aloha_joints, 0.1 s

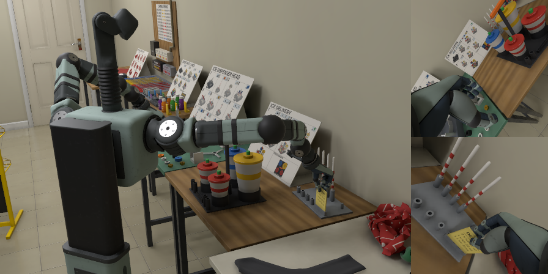R joints 136 80 26 87 50 21 -39, 446 -596 99, -2 2 -100, 65 -76 -2, 0, tips 12 33 104, 20 43 105, 6 43 105, -8 36 47. L joints 138 31 28 105 12 -16 -62, 534 139 228, 2 1 -100, -64 77 -1, 54, tips 13 -6 104, 18 -72 106, 3 -73 105, -10 -73 102. Torso joints 751. Base. Camera -1095 -905 813, 85 42 -31, 43 -90 -5
[2.417, 0.540, 0.492, 1.831, 0.203, -0.282, -1.084, 0.67, 0.013, -0.006, 0.104, 0.018, -0.072, 0.106, 0.003, -0.073, 0.105, -0.010, -0.073, 0.102, 2.369, 1.398, 0.457, 1.519, 0.875, 0.363, -0.679, 0.00, 0.012, 0.033, 0.104, 0.020, 0.043, 0.105, 0.006, 0.043, 0.105, -0.008, 0.036, 0.047, 0.751, 0.000, 0.000, 0.000]

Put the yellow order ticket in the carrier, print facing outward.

[2.419, 0.541, 0.492, 1.832, 0.203, -0.283, -1.084, 0.67, 0.013, -0.006, 0.104, 0.018, -0.073, 0.106, 0.003, -0.073, 0.105, -0.010, -0.072, 0.102, 2.513, 1.425, 0.483, 1.536, 1.031, 0.370, -0.706, 0.00, 0.014, 0.050, 0.097, 0.018, 0.037, 0.103, 0.004, 0.033, 0.100, -0.008, 0.036, 0.047, 0.751, 0.000, 0.000, 0.000]
